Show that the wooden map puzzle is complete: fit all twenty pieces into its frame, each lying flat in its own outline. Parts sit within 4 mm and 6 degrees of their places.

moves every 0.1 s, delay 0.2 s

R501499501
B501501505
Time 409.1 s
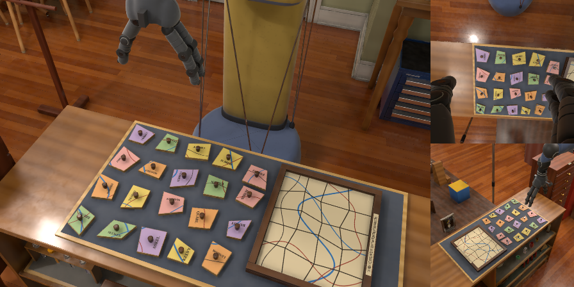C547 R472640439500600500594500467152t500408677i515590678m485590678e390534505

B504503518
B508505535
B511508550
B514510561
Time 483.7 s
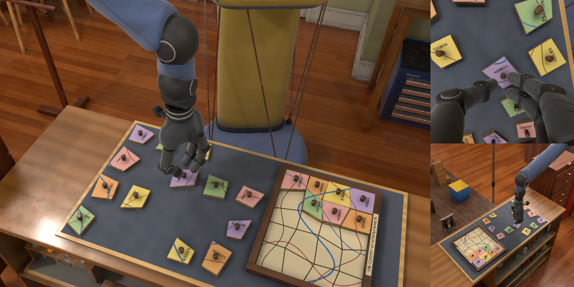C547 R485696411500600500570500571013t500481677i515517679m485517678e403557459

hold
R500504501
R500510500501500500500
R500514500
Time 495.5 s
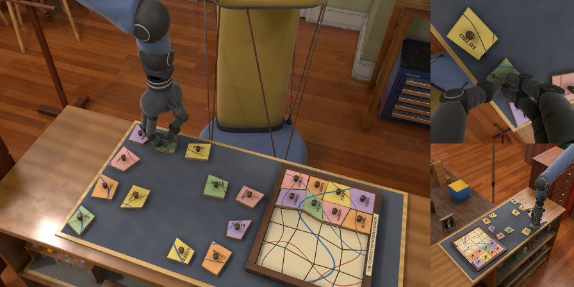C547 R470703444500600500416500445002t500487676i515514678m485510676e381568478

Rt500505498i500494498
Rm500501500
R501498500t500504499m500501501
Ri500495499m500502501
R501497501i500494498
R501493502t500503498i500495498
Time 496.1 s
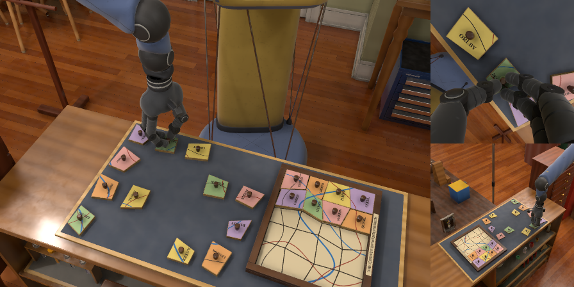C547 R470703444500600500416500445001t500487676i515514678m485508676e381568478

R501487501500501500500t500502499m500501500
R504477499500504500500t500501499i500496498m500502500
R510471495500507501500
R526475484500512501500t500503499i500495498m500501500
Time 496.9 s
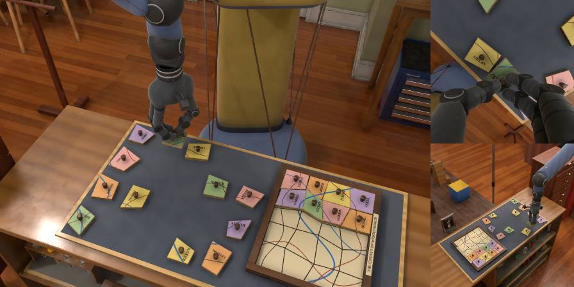C547 R480691438500600500408500460003t500487676i515514678m485510676e389562471

R557498464500519500500i500494498e550503462
R557498464499519500500t500503499m500501500e552503465
R557499464499519500500t500502499i500495498m500502500e553505468
R557499464499519500500e553508471
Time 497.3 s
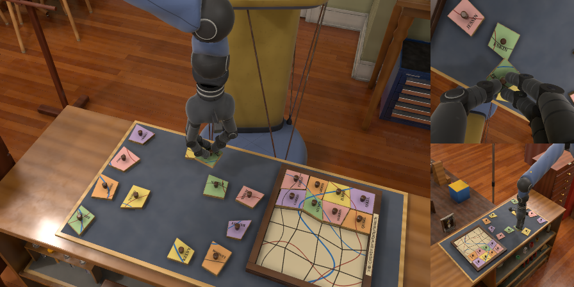C547 R503691422499600501401499487001t500488676i515514678m485508676e411561452

R557499463499519499500t500501500i500496499m500502501e553511474
R557499463499519499500i500495499e553510477
R557498464499519499500t500503499i500495498
R557498464498519500500
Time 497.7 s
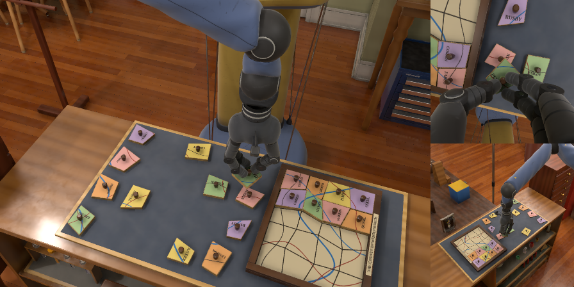C547 R527691406499600501401499515002t500487676i515514678m485510677e435563439

R557498464498519500500
R557499464499519500500t500503499i500496499
R556500464499519500500t500502499e564511489
R555499464498519500500e569500493
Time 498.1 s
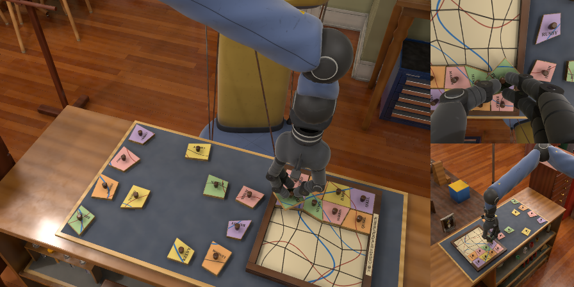C547 R551691390500600501409499542003t500486676i515514678m485511677e459567431

R552500466498519500500e564500497
R543503472498519500500i500496499
R531508480498519500500
R516510489498515500500
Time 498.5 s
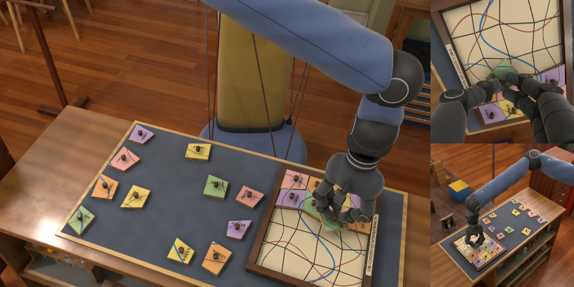C547 R574691375500600502424499565003t500486676i515514678m485511677e487569427

R505510496499510500500t500502500
R500506500499505500500
R499502501m500501500
Ri500497499
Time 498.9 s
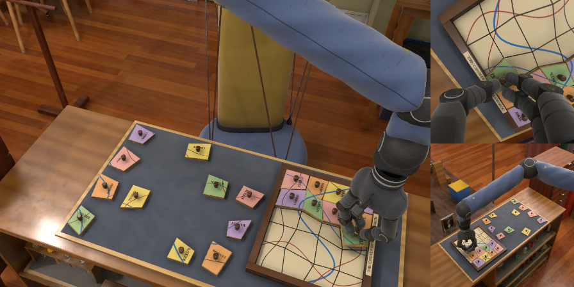C547 R582695369500600501440499580003t500486676i515514678m485511677e497575427

R500499501499500500500t500502499i500498499
Rt500501499
hold
R501498501i500498499m500501500
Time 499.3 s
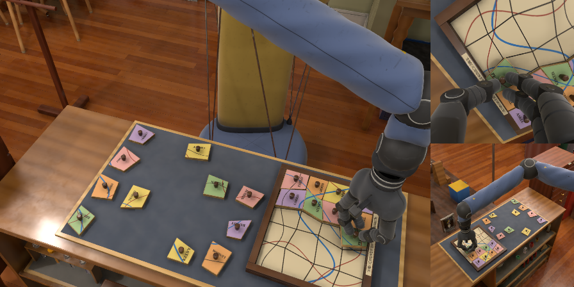C547 R582696369500600500442500581004t500486677i515514679m485511677e497575427

R502498501500497500500t500502499i500497499
R503498501500494500500t500503499m500499500
R502500502t500504499i500496499
R501501501m500498500
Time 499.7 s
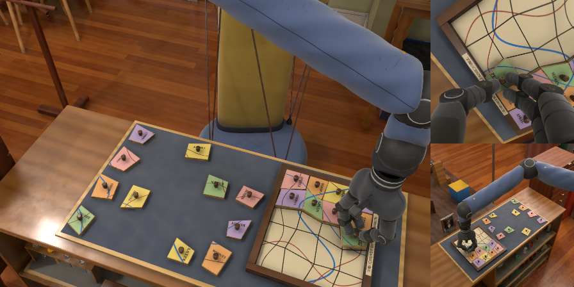C547 R582696369500600500441500580005t500486677i515514678m485512677e497575427

R500503501i500495498
R501505501t500502499i500496498
R502505502m500501500
R504502503t500501500i500497499
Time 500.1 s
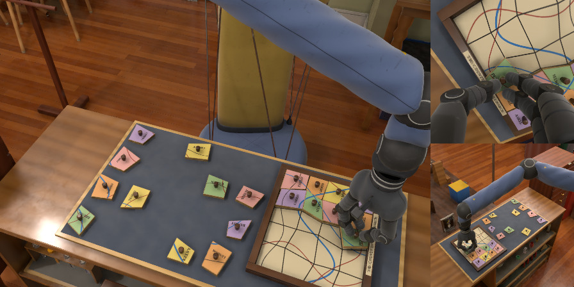C547 R582697369500600500438500578003t500487677i515514679m485510677e497576427

R503501503
R502501502t500501500i500498499
Rt500501500i500499500
Rt500500499i500501500
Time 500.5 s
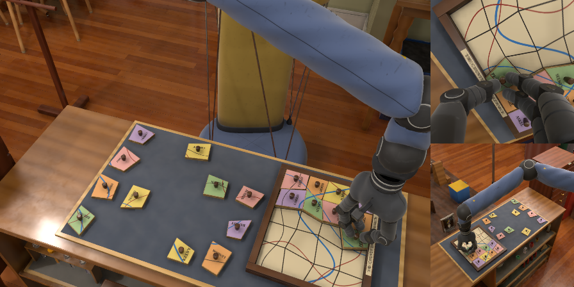C547 R583699369500600500438500578004t500486677i515514678m485511677e498577427

Rt500498500i500502500m500502500
Rt500496500i500503500m500504500
Rt500495500i500504500m500505500
Rt500495500m500506501
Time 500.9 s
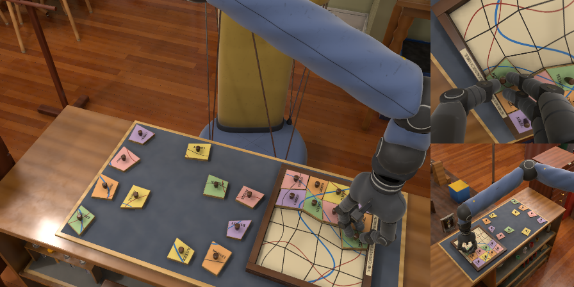C547 R583699369500600500438500578005t500485677i515515679m485511677e498577427

hold
hold
Rm500502500
hold
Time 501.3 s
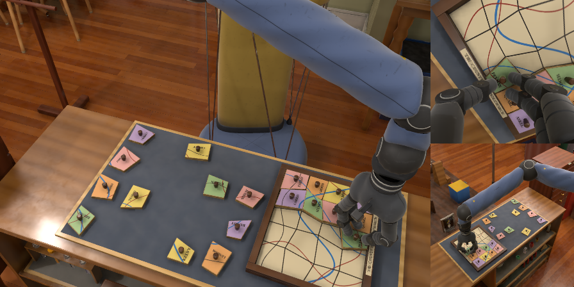C547 R583699369500600500438500578016t500480677i515519679m485518678e498577427

R501494501
R499488501500499500500
R491483502500498500500
R480482504500496500500t500501499i500498499
R462487506500494500500t500504498i500496498m500498499
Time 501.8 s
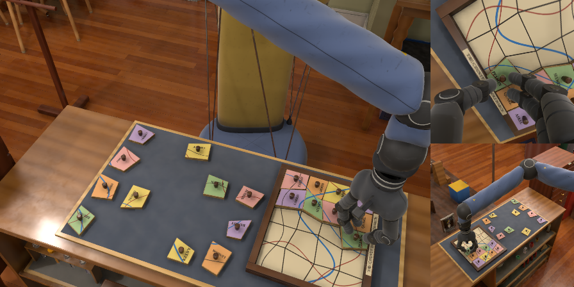C547 R583696369500600500437500578017t500479677i515519679m485519678e498576427

R447493508500492500500t500502500i500498500m500498500
R439498508501490500500t500502500i500498500m500498500
R438499508501490500500t500504499i500497499m500497499e446490506
R440499508501490500500t500500501i500501500m500499500
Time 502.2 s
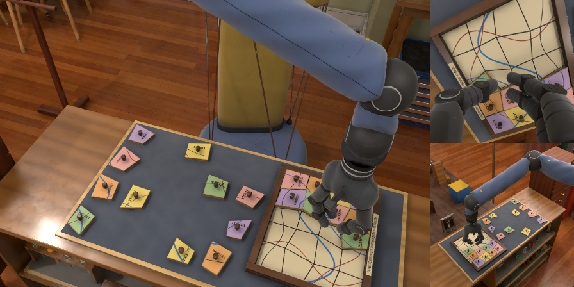C547 R565692372500600499430501571013t500482676i515517678m485518678e482570427

R440498509500490501500i500501500
R439499509500490501500t500498501
R441499508501490500500t500499500
R449501507501490500500
